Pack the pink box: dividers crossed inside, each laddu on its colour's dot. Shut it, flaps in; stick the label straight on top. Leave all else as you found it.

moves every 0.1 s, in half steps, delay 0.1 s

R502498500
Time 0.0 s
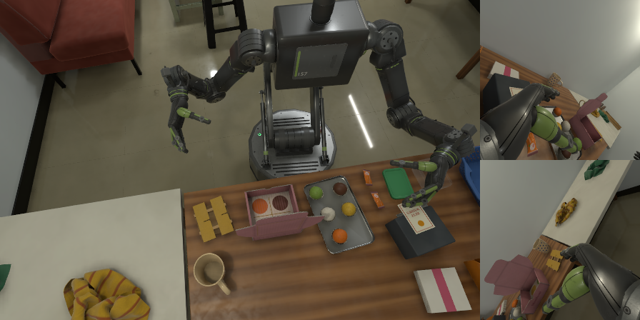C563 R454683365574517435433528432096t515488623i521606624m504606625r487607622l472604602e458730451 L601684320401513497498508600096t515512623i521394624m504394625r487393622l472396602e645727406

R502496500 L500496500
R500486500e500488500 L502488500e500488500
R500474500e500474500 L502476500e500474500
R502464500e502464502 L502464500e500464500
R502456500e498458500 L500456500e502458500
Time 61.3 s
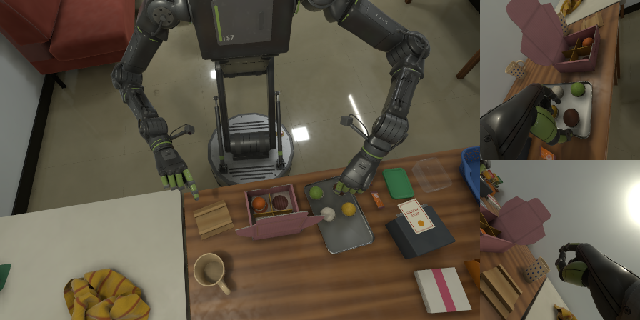C563 R449683316515564424551429451000t533578594i529610621m505540564r490537559l478537555e388679427 L568702327503600504562495578038t515490624i515416625m506457574r490460566l479461559e616651410

hold
hold
hold
L500512502
L502528502
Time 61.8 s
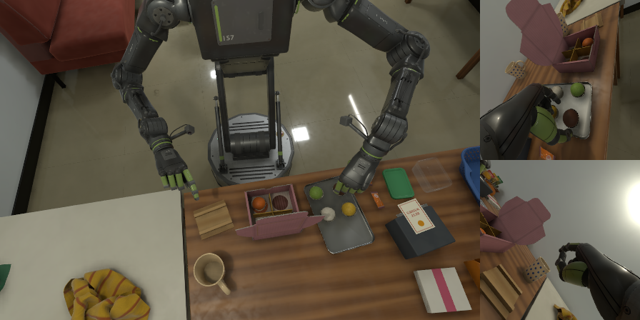C563 R449683316515564424551429451000t533578594i529610621m505540564r490537559l478537555e388679427 L568702327504600504562494578038t515490624i515416625m506457574r490460566l479461559e616651410

L502536502
L500534500
L500530500
L500524502
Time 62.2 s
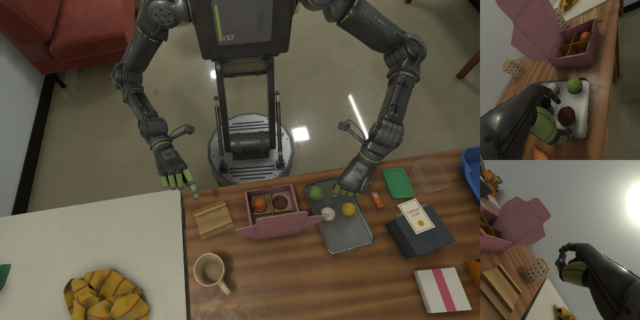C563 R449683316515564424551429451000t533578594i529610621m505540564r490537559l478537555e388679427 L568709327503600504562494578038t515490624i515416625m506457574r490460566l479461559e615654410

L500512502
hold
hold
L498498502t500494500i500507500
Lt500488500i500513500
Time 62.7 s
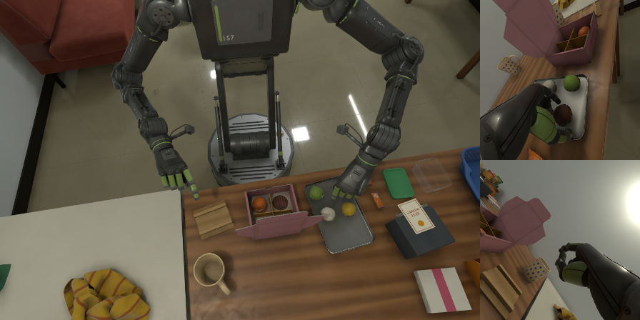C563 R449683316515564424551429451000t533578594i529610621m505540564r490537559l478537555e388679427 L568713327503600504562494578038t515490624i515416625m506457574r490460566l479461559e614655410

Lt500488500
Lt500494500i500503500
Lt500500499i500501500r500500499
Lt500500499i500502500m500500499r500500498l500500499
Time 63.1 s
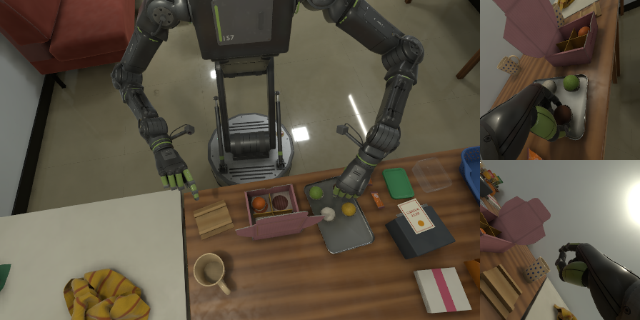C563 R449683316515564424551429451000t533578594i529610621m505540564r490537559l478537555e388679427 L568713327503600504562495578022t515479624i515427625m506457574r490460566l479461559e614655410

L500494502m500500498
L500480502t500499500l500500498
L500464500r500500499
L498450500i500502500
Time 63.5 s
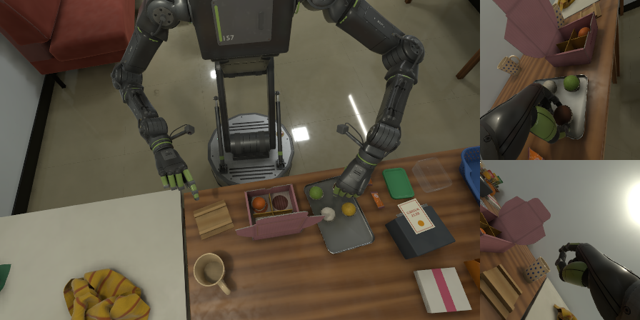C563 R449683316515564424551429451000t533578594i529610621m505540564r490537559l478537555e388679427 L568711327503600504562494578023t515480624i515428625m506457572r490460564l479461558e615655410

L498444502t500498500
L500448502
L500456502
L498474502i500502499
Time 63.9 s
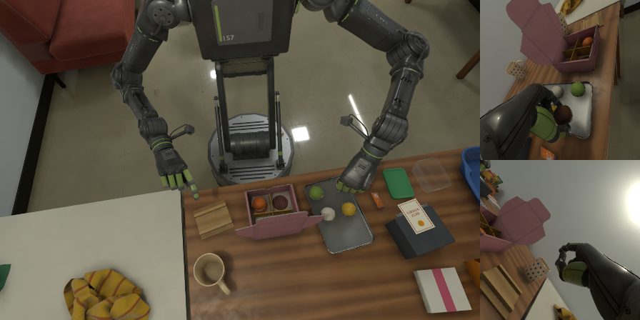C563 R449683316515564424551429451000t533578594i529610621m505540564r490537559l478537555e388679427 L568700327504600504562495578022t515479624i515428626m506457572r490460564l479461557e617650410

hold
L500498502i500502500
hold
hold
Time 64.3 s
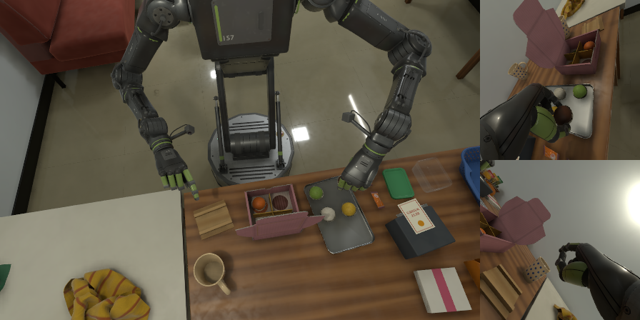C563 R449683316515564424551429451000t533578594i529610621m505540564r490537559l478537555e388679427 L568698327503600504562495578021t515479624i515429625m506457572r490460564l479461557e617650410

Lt500498500
L490496500
L471496498
L447492493498498500500t500498500i500502499
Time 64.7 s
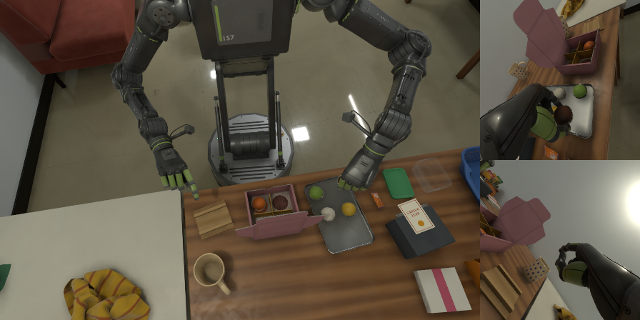C563 R449683316515564424551429451000t533578594i529610621m505540564r490537559l478537555e388679427 L567698327503600504562494578021t515479624i515429626m506457572r490460564l479461557e616650409

L428488489498496500500
L416484487500496500500i500502500
L407482487500496500500
L405478487498496500500
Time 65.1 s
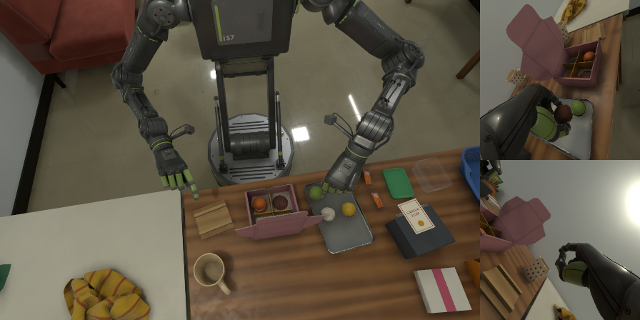C563 R449683316515564424551429451000t533578594i529610621m505540564r490537559l478537555e388679427 L553696324503600504560495579020t515479624i515430625m506457572r490460564l479461557e611654402

L405480487498496500500t500498500
L408486489500496500500i500503500
L412498490500496500500
L425506491t500497499i500503499
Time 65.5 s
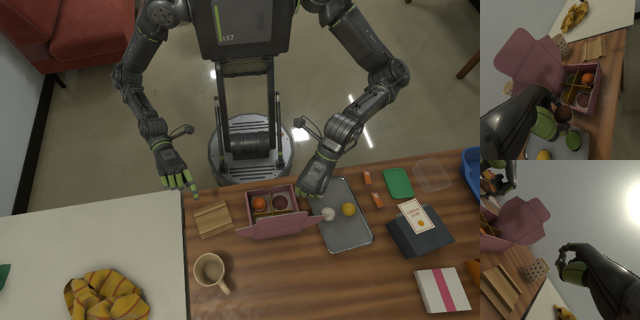C563 R449683316515564424551429451000t533578594i529610621m505540564r490537559l478537555e388679427 L531692320503600504558495582020t515478624i515430626m506457572r490460564l479461557e596659388

L443512493t500497500i500503499
L465510497
hold
hold
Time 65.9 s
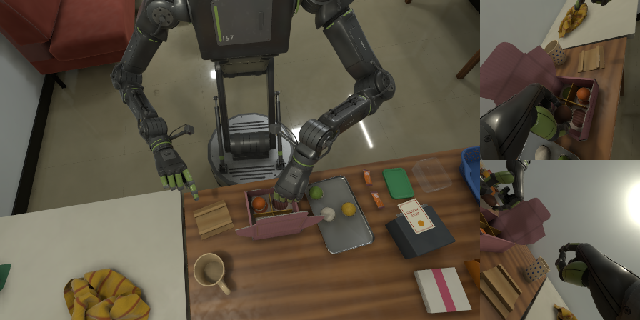C563 R449683316515564424550429451000t533578594i529610621m505540564r490537559l478537555e388679427 L520695319503600504557495582018t515477624i515431625m506457572r490460564l479461557e590661385

L502498502
hold
hold
hold
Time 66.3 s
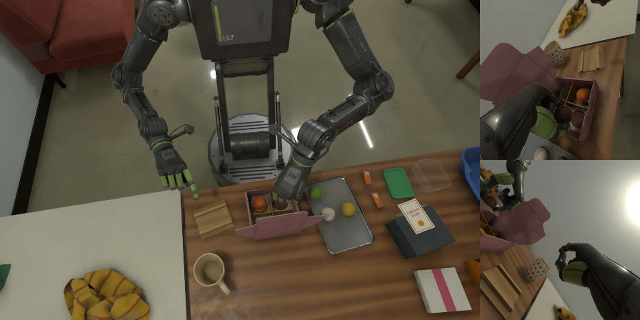C563 R449683316515564424550429451000t533578594i529610621m505540564r490537559l478537555e388679427 L520695319503600504557495582018t515477625i515431625m506457572r490460564l479461557e589661385

hold
hold
hold
hold
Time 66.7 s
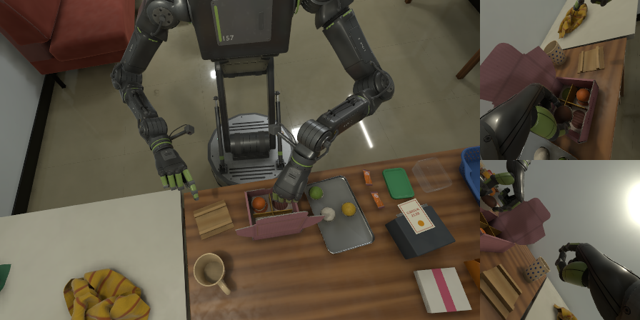C563 R449683316515564424550429451000t533578594i529610621m505540564r490537559l478537555e388679427 L520695319503600504557495582018t515477625i515431625m506457572r490460564l479461557e589661385

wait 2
L500514502502500500500
L500532502
L501544504
L501548504
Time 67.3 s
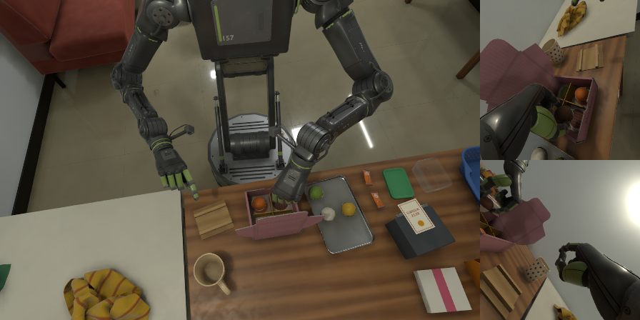C563 R449683316515564424550429451000t533578594i529610621m505540564r490537559l478537555e388679427 L520698319503600505557494582018t515477625i515431625m506457572r490460564l479461557e589662385

L500548502e498512511
L502544502
L502534502
L500526502
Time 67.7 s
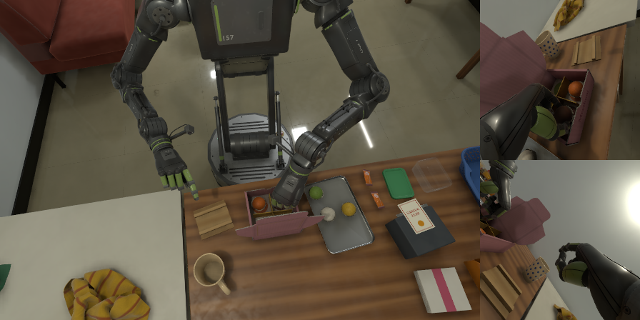C563 R449683316515564424550429451000t533578594i529610621m505540564r490537559l478537555e388679427 L520709319503600505557494582018t515477625i515431625m506457572r490460564l479461557e588665388

L500512502t500499500i500501500l500500501
Lt500502500i500497500m500500502r500500501
Lt500504500i500495500r500500502l500500502
Li500495500
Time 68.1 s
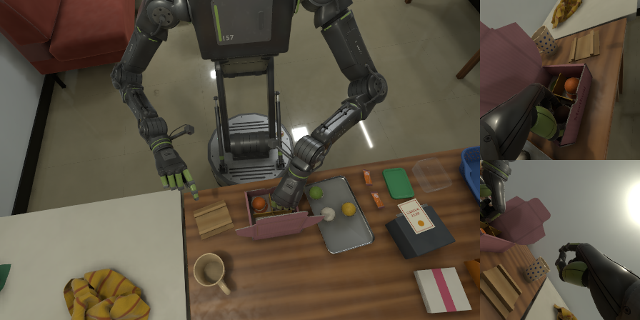C563 R449683316515564424550429451000t533578594i529610621m505540564r490537559l478537555e388679427 L520713319503600505557494582019t515477625i515430625m506457572r490460564l478461558e588667388

Lt500503500m500499501
L500494502i500499500
L500476502
L500452502t500501499
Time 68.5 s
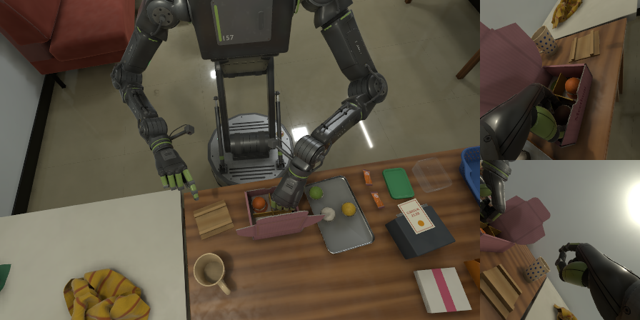C563 R449683316515564424550429451000t533578594i529610621m505540564r490537559l478537555e388679427 L520712319503600505557494582025t515481625i515425625m506456574r490460566l478461559e588667388

L502426502
L506414501500496500500t500505500i500494500
L524438497496484501500t500508500i500491500
L546472494492474502500
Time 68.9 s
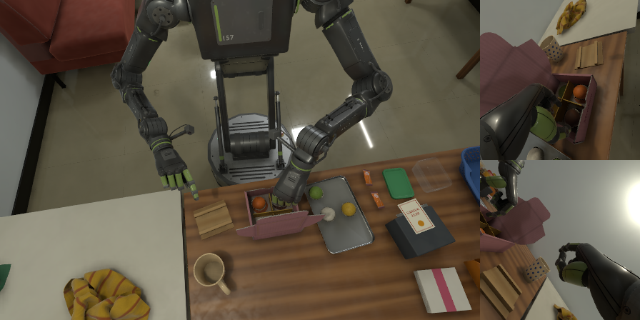C563 R449683316515564424550429451000t533578594i529610621m505540564r490537559l478537555e388679427 L520699319503600504556495583027t515483624i515424625m506456574r490460566l478461559e589662386

L560494494490468500500
L562498493490464500500
L562500491492462500500
L560502492492464500500
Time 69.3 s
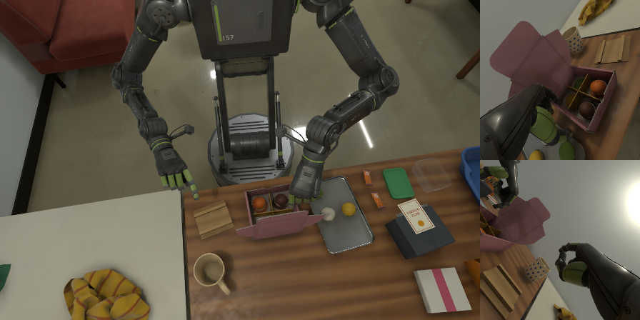C563 R449683316516564424551429451000t533578594i529610621m505540564r490537559l478537555e388679427 L531695317503600498536501593038t515489624i515417625m506456574r490460566l478461559e595662391

L560502492492464500500
L560502492494464499500e515500515
L561504489494462499500e513500512
L561506489493462497500
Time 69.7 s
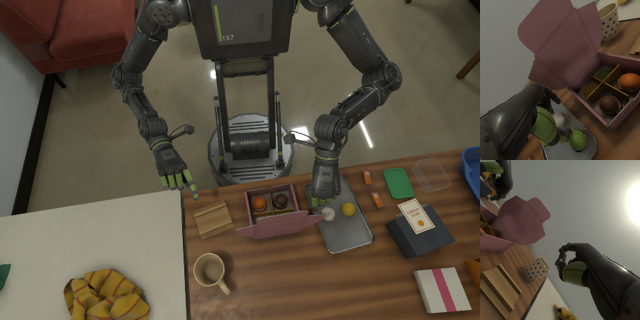C563 R449683316515564424551429451000t533578594i529610621m505540564r490537559l478537555e388679427 L544696315504600494509506599038t515489624i515417625m506456574r490460566l478461559e599663395

L560508492495464497500
L562508491495464497500
L562512491495462497500
L559512490495462497500
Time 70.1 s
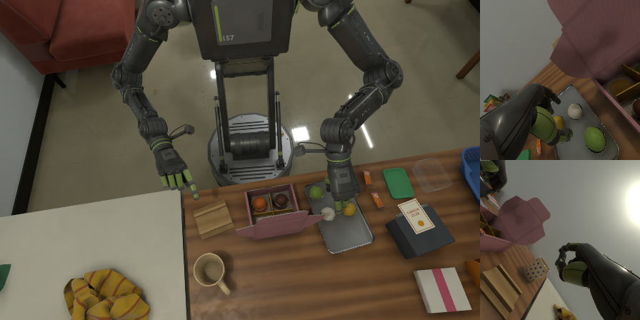C563 R449683316515564424551429451000t533578594i529610621m505540564r490537559l478537555e388679427 L560699312508599491478511597038t515489624i515417625m506456574r490460566l478461559e600665398

L553514491495466497500
L547512492498472498500
L528506498500484498500
L508500500
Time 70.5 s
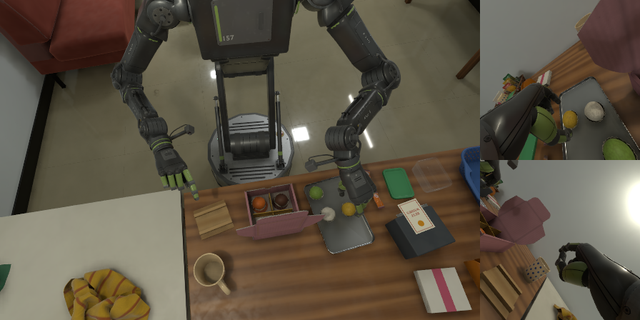C563 R449683316515564424551429451000t533578594i529610621m505540564r490537559l478537555e388679427 L570701310512599491458513590038t515489624i515417625m506456574r490460566l478461559e600666399

hold
L498498502498500500500
hold
L500498502500500500500
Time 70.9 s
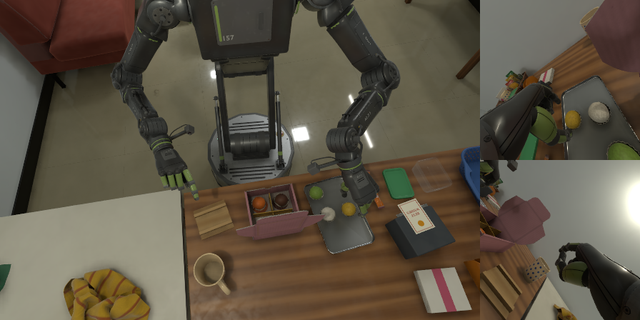C563 R449683316515564424551429451000t533578594i529610621m505540564r490537559l478537555e388679427 L571702310512599491455514588038t515489624i515417625m506456574r490460566l478461559e600666399

L500500500
L500512500
L500526500
L502536502
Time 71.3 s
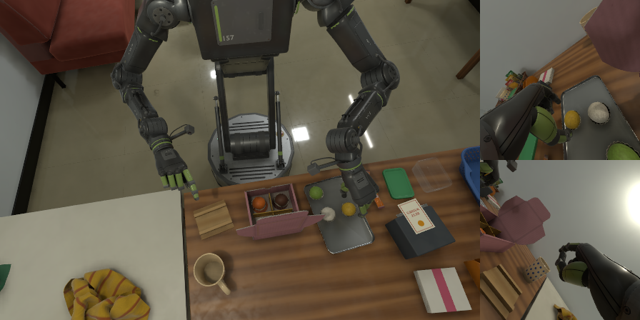C563 R449683316515564424551429451000t533578594i529610621m505540564r490537559l478537555e388679427 L571703310512599491456514589038t515489624i515417625m506456574r490460566l478461559e599667399

L502536502
L500532502e496504503
L500526502
L500514502
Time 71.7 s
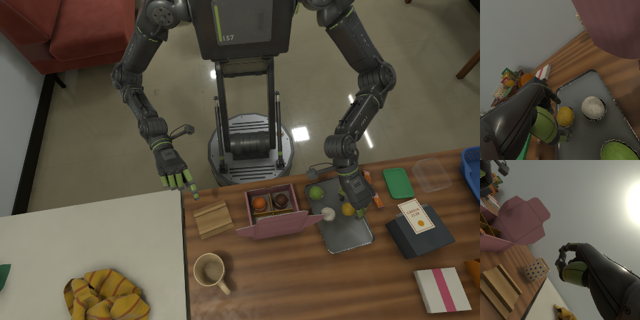C563 R449683316515564424551429451000t533578594i529610621m505540564r490537559l478537555e388679427 L571711310512599491456513589038t515489624i515417625m506456574r490460566l478461559e598669400

hold
hold
Lt500493500i500506500
Lt500487500i500512500
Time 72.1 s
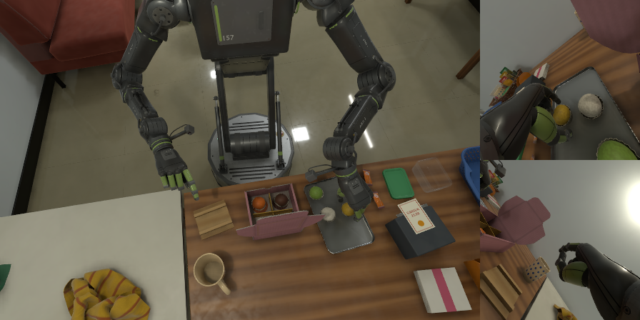C563 R449683316515564424551429451000t533578594i529610621m505540564r490537559l478537555e388679427 L571713310512599491456514589036t515488624i515418625m506456574r490460566l478461559e598669400

Lt500487500i500512500
Lt501500500i500501500
Lt501500500i500501500m500500499r500500499l501500499
Lt500499500i500502500m500500498
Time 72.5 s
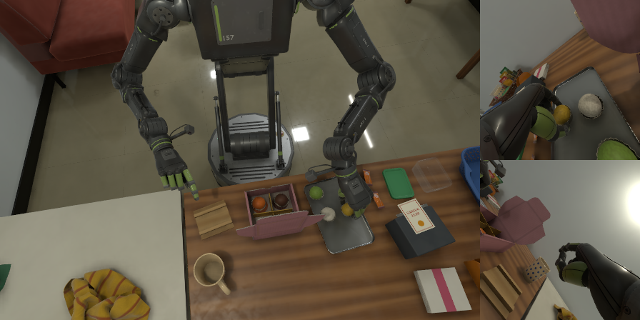C563 R449683316515564424551429451000t533578594i529610621m505540564r490537559l478537555e388679427 L571713310512599491456514589025t515481624i515425626m506456574r490460565l479461559e598669400

L500494502r500500498
L500480502m500500498l500500499
L500464502t500498500i500503500
L500450502t500498500
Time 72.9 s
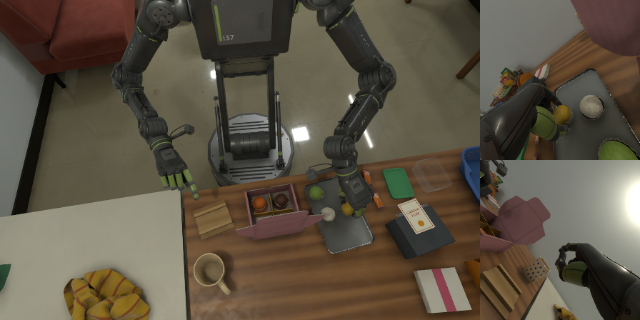C563 R449683316515564424551429451000t533578594i529610621m505540564r490537559l478537555e388679427 L571710310512599491456514589022t515479624i515427626m506456572r490460564l479461558e598668400

L500444502t500497500
L500448502i500503499
L500458502
L500474500t500497499
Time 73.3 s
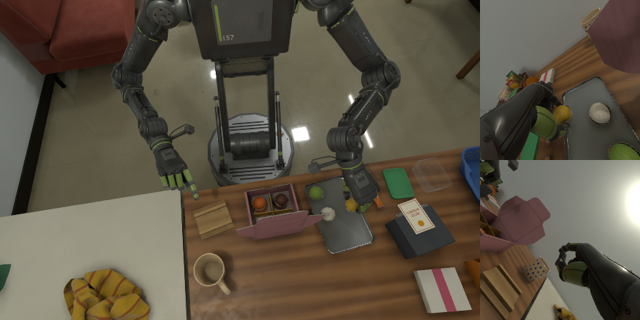C563 R449683316515564424551429451000t533578594i529610621m505540564r490537559l478537555e388679427 L571700310512599491456514589020t515478625i515429625m506456571r490460564l479461558e600666399

Li500502500
hold
L500498502t500498500
hold
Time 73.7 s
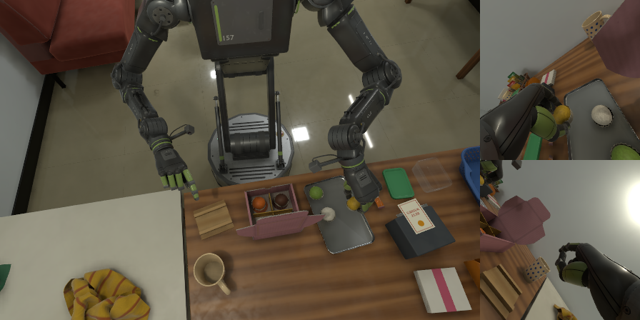C563 R449683316515564424551429451000t533578594i529610621m505540564r490537559l478537555e388679427 L571698310512599491456514589019t515477624i515429625m506456571r490460564l479461558e600665398

hold
hold
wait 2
L482494502496500501500
L460490504492498500500
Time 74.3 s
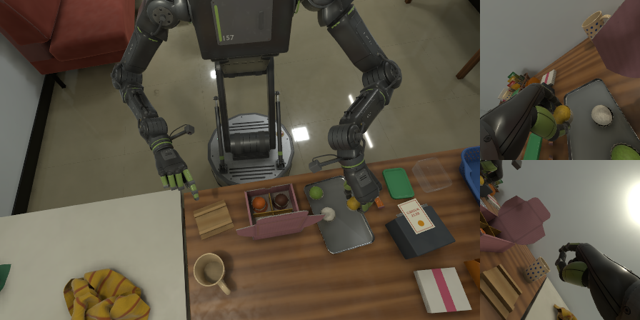C563 R449683316515564424551429451000t533578594i529610621m505540564r490537559l478537555e388679427 L571698310512599491456514589019t515477624i515430625m506456571r490460564l479461558e600665398

L437484509494492499500e464512475
L421476513496484501500e447512460
L408474511498476502500
L401478506500472502500
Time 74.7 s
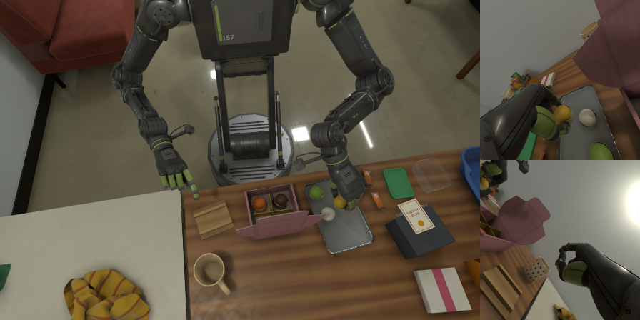C563 R449683316515564424551429451000t533578594i529610621m505540564r490537559l478537555e388679427 L557694311513598488448517584019t515476624i515430625m506456571r490460564l479461558e588668390

L401486496502470500500
L403496486504468499500
L408504479504468501500
L417510474504472501500e389476460
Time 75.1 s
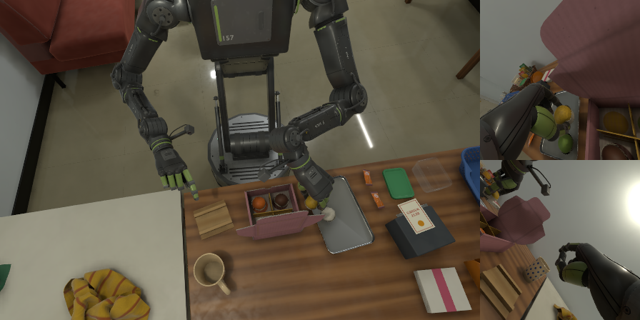C563 R449683316515564424550429451000t533578594i529610621m505540564r490537559l478537555e388679427 L538692310515599492432516572019t515476624i515430625m506456571r490460564l479461558e570669381

L434510477504478499500e410472470
L455508481502484500500
L480504490
L495500497500498502500
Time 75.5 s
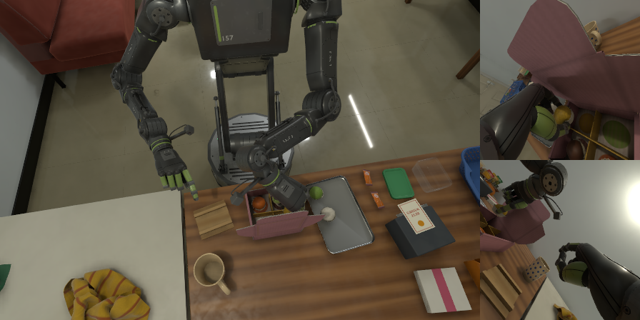C563 R449683316515564424550429451000t533578594i529610621m505540564r490537559l478537555e388679427 L522695304516599498420514559019t515476624i515430625m506456571r490460564l479461558e548664374

L502498502
hold
hold
hold
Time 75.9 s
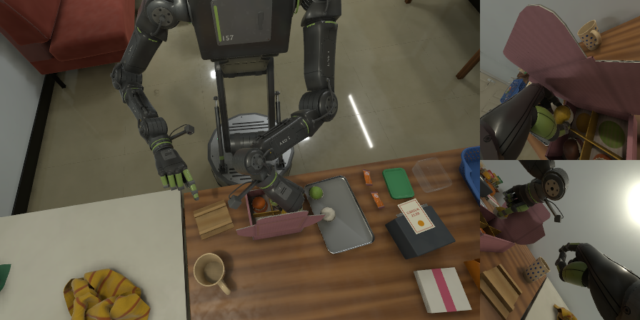C563 R449683316516564424550429451000t533578594i529610621m505540564r490537559l478537555e388679427 L522695304515599498420514559019t515476624i515430625m506456571r490460564l479461558e548664373

hold
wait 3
L502514498
L503530495
L503542495500498500500
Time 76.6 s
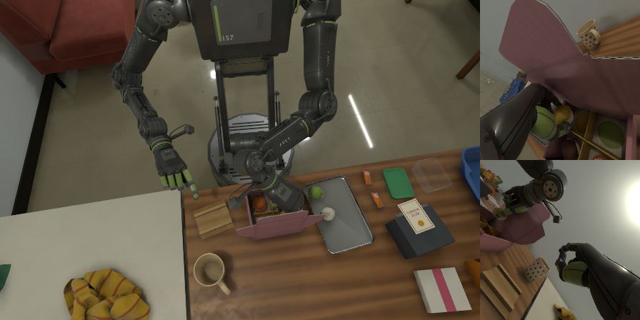C563 R449683316516564424550429451000t533578594i529610621m505540564r490537559l478537555e388679427 L522697303515599498420514559019t515476624i515430625m506456571r490460564l479461558e548664374

L503548495
L504548497
L502542502498500500500
L500534502e498504502
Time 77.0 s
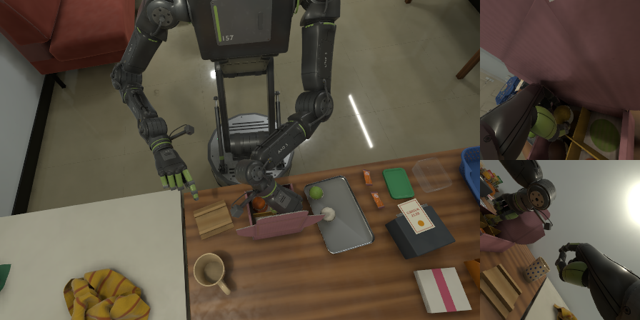C563 R449683316515564424550429451000t533578594i529610621m505540564r490537559l478537555e388679427 L522708302516599498420514558019t515476624i515430625m506456571r490460564l479461558e546666375

L500526502e502498498
L504512501t500499500i500501500m500500501
Lt500502500i500498500m500500502r500500501l500500501
Lt500504500i500497500r500500502l500500502
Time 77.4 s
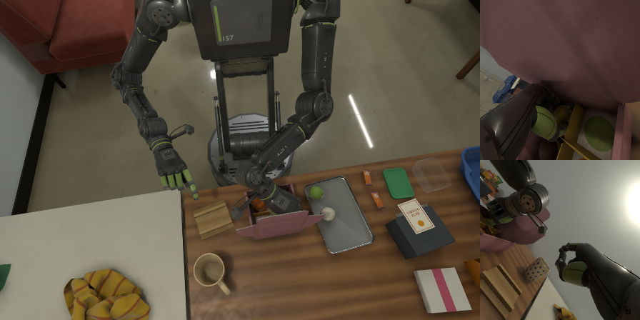C563 R449683316516564424550429451000t533578594i529610621m505540564r490537559l478537555e388679427 L522712302515599497420514558020t515477624i515429626m506456572r490460564l479461558e546667376

Li500497500m500500502
Lt500503500i500498500m500500502r499500502
L502496502t500501500r499499502
L502478502
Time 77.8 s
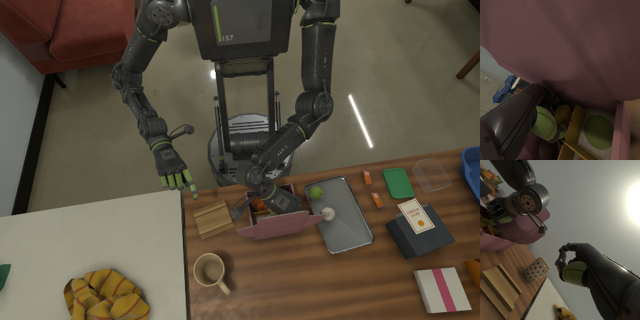C563 R449683316515564424550429451000t533578594i529610621m505540564r490537559l478537555e388679427 L522712302516599498420514558025t515481624i515426626m506456574r490460566l479461560e546667376

L502454502
L499432506
L503422514498502502500t500505500i500494500r500500499
L521438522495508507500t500509500i500491500
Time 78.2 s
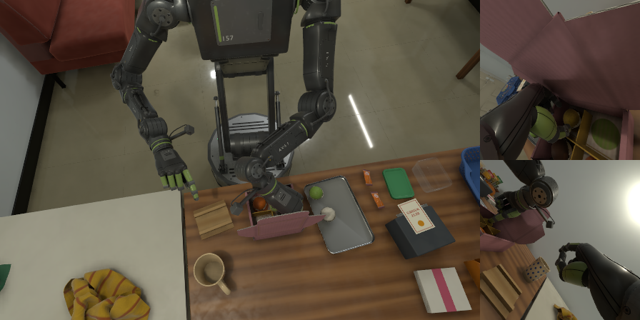C563 R449683316516564424550429451000t533578594i529610621m505540564r490537559l478537555e388679427 L522702303515599497420514558025t515481624i515425626m506456574r490459567l479461560e548665375

L543464528491514514500
L560486530488518521500
L566496531486520523500i500499500e609532551
L571498534485520526500e613526562
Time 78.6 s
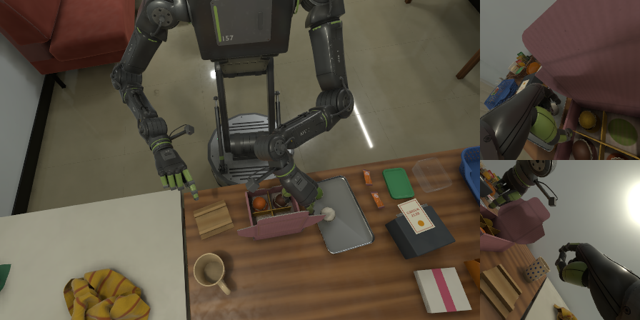C563 R449683316516564424550429451000t533578594i529610621m505540564r490537559l478537555e388679427 L531695308503599489425509566038t515489624i515417626m506456574r490460566l479461560e563670379

L572498540487518525500e607520572
L568506551494512520500
L557518559502504512500
L534528554507496503500
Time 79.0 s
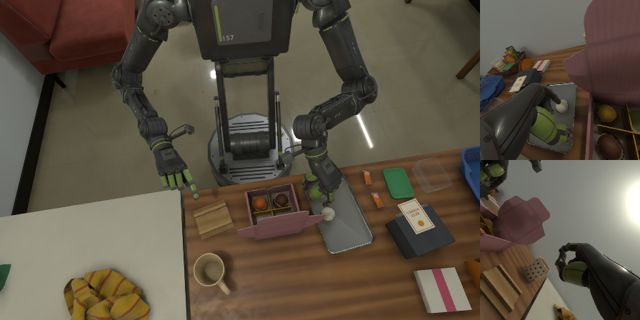C563 R449683316516564424551429451000t533578594i529610621m505540564r490537559l478537555e388679427 L545697318485597482432503573038t515490624i515417626m506456574r490460566l479461560e585674394

L513528540507490496500
L503518522505492497500
hold
hold
